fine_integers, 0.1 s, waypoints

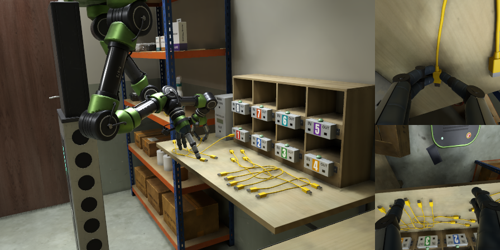R 288 -214 985, 26 0 -97, 0 100 0, 126, tips 0 -75 146, 12 74 147, -12 74 147. L 579 259 878, 13 8 -99, -77 64 -5, 8, tips 0 12 143, 12 -13 146, -12 -13 146. Base. Camera -244 -1393 1402, 40 89 -23, 91 -42 -5
28832,-21362,98496,-38,28779,46,12610,0,-7492,14556,1152,7369,14672,-1151,7370,14671,57851,25880,87766,-12722,27085,270,840,0,1233,14341,1151,-1303,14609,-1152,-1332,14615,0,0,0

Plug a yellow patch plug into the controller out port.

28907,-21394,98462,-42,28734,32,12610,0,-7483,14560,1152,7360,14675,-1152,7360,14675,57820,25865,88695,-12146,26519,-129,0,0,-861,13292,1152,645,13707,-1151,618,13715,2,7,0
